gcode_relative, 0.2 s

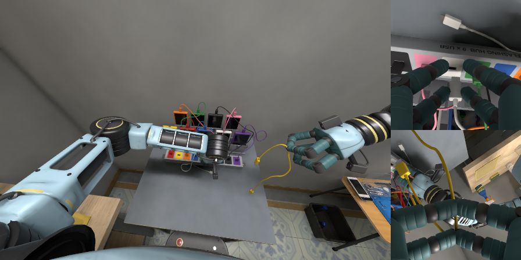R 332 -202 328, -16 78 -60, -84 21 50, 0, tips 19 -3 107, 19 5 108, -19 5 108, -19 -5 108. L 443 -26 83, 35 2 -94, -13 99 -3, 14, tips 19 15 132, 19 -15 131, -19 -14 132, -19 13 132. Base. Camera 131 7 623, 66 9 -75, 13 -99 0

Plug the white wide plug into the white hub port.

T2 G91 G1 X4.0 Y-3.1 Z-6.6 A0.4 B0.0 C-0.2 S14.3
